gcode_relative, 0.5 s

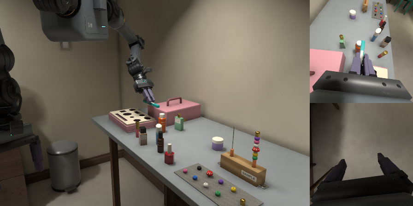R 149 -618 127, 14 -7 -99, -38 -93 2, 94. L 310 99 148, 53 -51 -68, -69 -72 0, 12. Base. Camera 604 -1062 453, -22 94 -26, 97 23 -1

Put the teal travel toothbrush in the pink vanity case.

T2 G91 G1 X-112.2 Y1.8 Z-5.4 A0.1 B0.2 C-2.0 S0.0
